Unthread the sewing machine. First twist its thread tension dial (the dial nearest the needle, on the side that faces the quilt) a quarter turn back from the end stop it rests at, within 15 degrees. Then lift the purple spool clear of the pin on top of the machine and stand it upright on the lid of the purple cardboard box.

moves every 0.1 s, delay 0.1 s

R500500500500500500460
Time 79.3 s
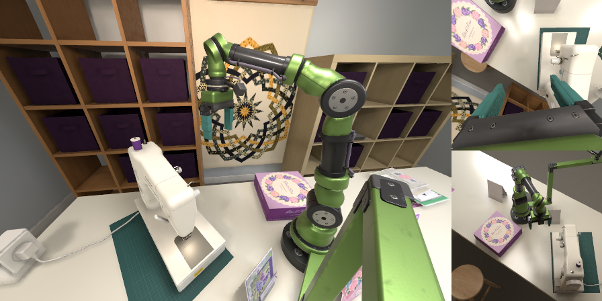C528 R495546366500600500438500421094e561513334

R501504500496503500460
R503511499491507500460
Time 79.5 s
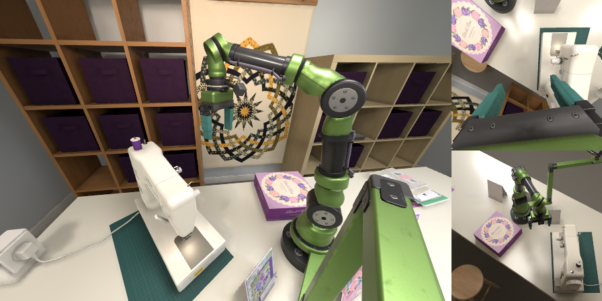C528 R495546365500600499438499421094e561513334

R504515499487510499500
R504516498486511499500
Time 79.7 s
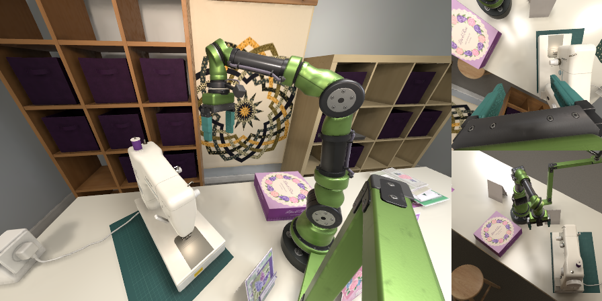C528 R496549365500600491433493426088e561513334

R503515498485511499472
R503515498485511499500
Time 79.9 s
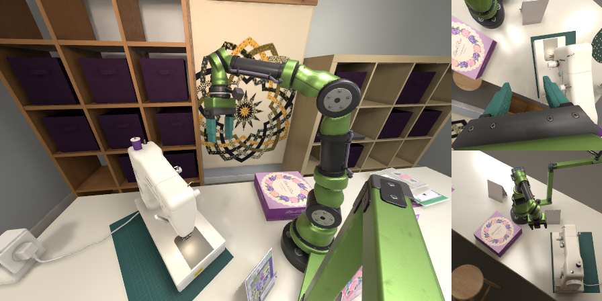C528 R496552365499598481427486433059e561513335

R503515498485511499500
R503515499486511500500
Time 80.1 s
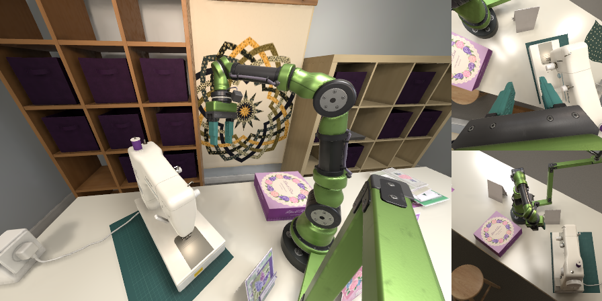C528 R497555364498595470422479441052e560513336

R502514499486511500500
R502514498485512499500
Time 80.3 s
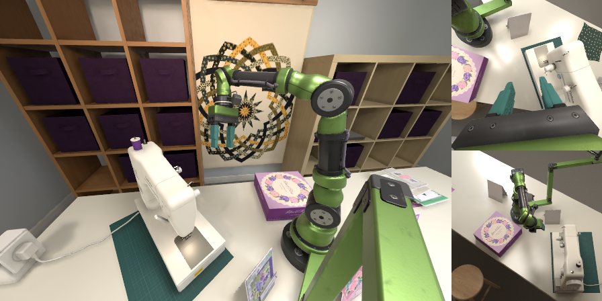C528 R498559364495591460417473450052e560513337

R501514498485512499500
R501514498485511499500
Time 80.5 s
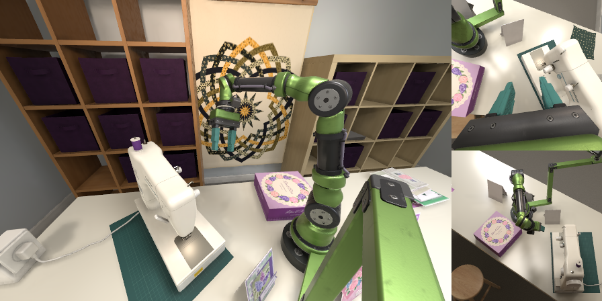C528 R498562364491586450413469461052e560514339

R501514498486511499500
R501514498486511499500
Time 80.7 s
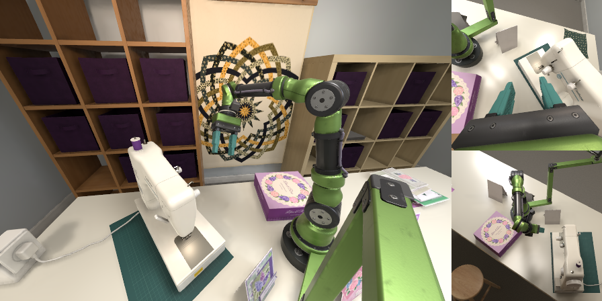C528 R498565363487580442410466472052e559514340

R500514498485511500500
R500514498485511500500
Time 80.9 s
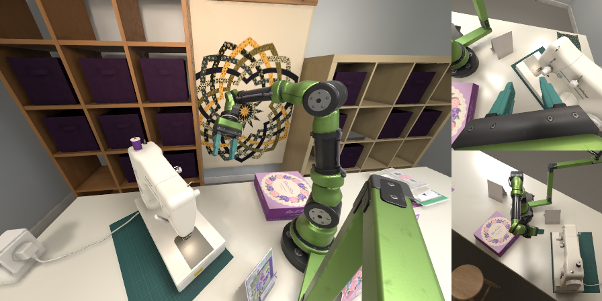C528 R498568363483574435408464484052e558514341

R500514498486511499500
R499513498486511499500
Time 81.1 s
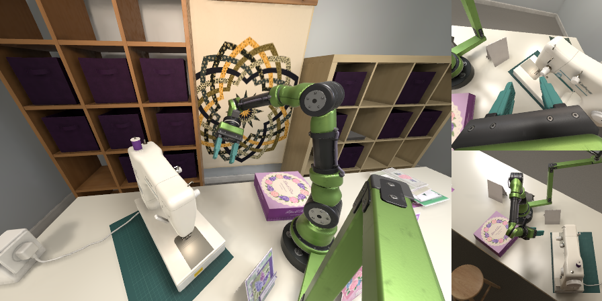C528 R498570362478568430407463493052e558515343

R498513498485511499500
R498514498485511499500
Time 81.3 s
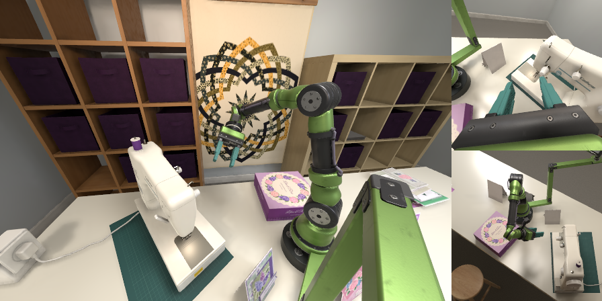C528 R498574362471558424407463508052e557515344

R498513498486511499500
R497513498486511499500
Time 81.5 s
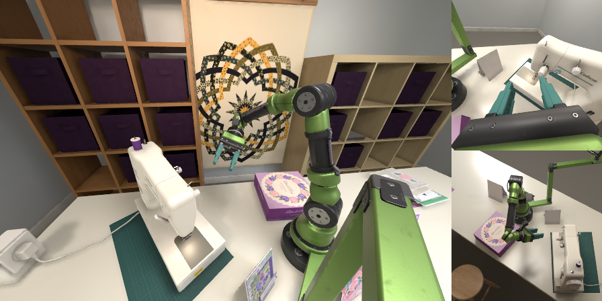C528 R497577361465550421408466519052e555516347

R496513497485511500500
R496513497485512500500
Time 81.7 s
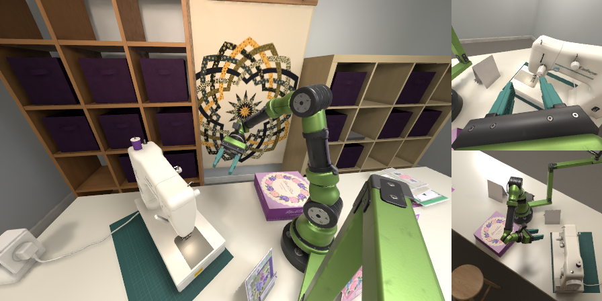C528 R497579361458541419410469530052e554517348

R495513496486512499500
R494513496486511499500
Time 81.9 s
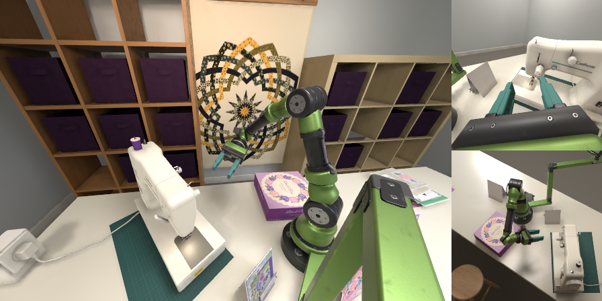C528 R496582360451532419413473542052e553518351

R493512495485511499500
R493511495485511499500
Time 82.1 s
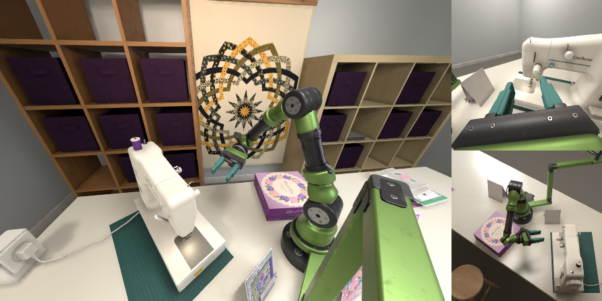C528 R494585359444523420417478551052e551519353

R492510494486511499500
R490509494486511499500
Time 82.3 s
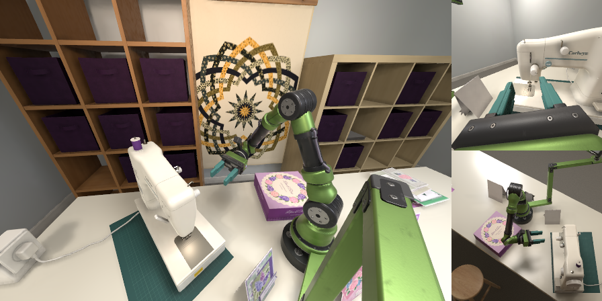C528 R493587358440517422420484558052e549520355

R489508493486510499500
R489507493487509500500
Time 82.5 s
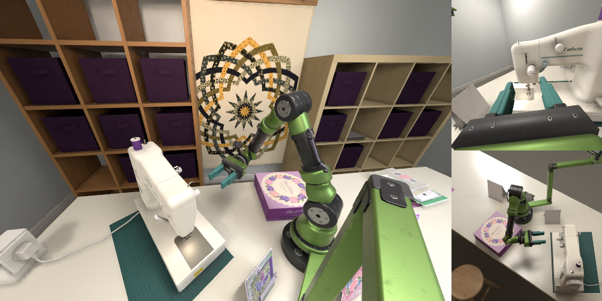C528 R490589357432507427427493568052e547522356

R493504495492507500500
R497502498
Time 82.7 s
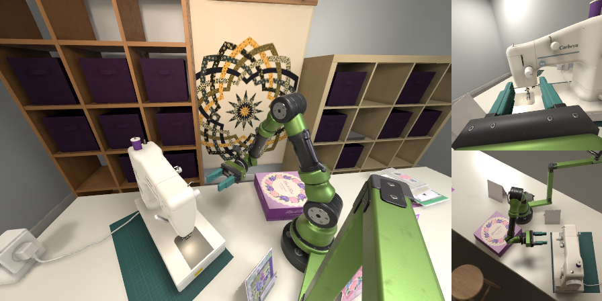C528 R488591355427501431431499573052e545523358

hold
hold
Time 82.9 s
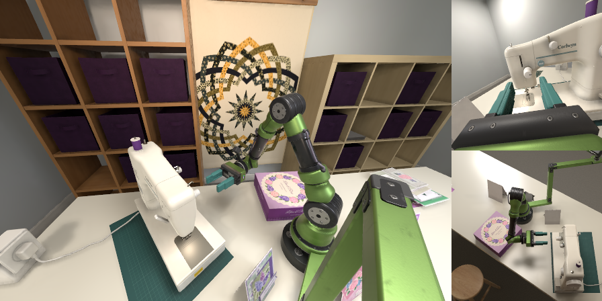C528 R488591355426500432432500574052e544523358

R499500499499500499500
R494500495495500496500
R488500491491500492500
